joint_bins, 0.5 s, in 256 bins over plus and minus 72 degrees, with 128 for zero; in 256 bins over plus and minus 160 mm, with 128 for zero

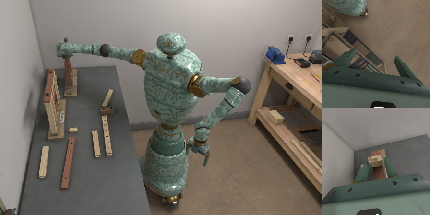R joints 43 81 -21 61 72 -130 -45, 279 -827 1077, -44 -63 -64, -82 57 0, 44. L joints -11 127 -21 129 108 -42 45, 310 422 927, 0 0 -100, 1 100 0, 110. Torso joints 324. Base. Camera 1257 882 2021, -63 -49 -60, -65 76 7

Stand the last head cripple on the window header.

131 129 130 132 133 118 132 130 128 128 128 128 128 128 128 255 128 128 128 128
